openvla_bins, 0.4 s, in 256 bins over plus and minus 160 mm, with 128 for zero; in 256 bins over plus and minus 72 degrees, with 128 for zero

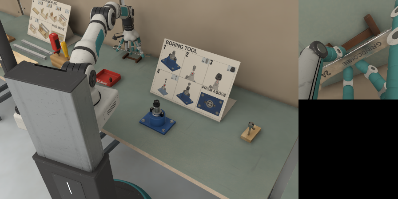R -102 -303 1892, 11 78 61, 54 -57 62, 25, tips 0 -20 146, 99 -32 141, 12 17 146, -12 17 146, -100 -33 140. Base. Camera 1864, -5 -76 -64

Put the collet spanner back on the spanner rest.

128 140 138 128 129 129 15 128 128 128 128 128 128 128 128 128 128 128 128 128 128 128 128 128 128
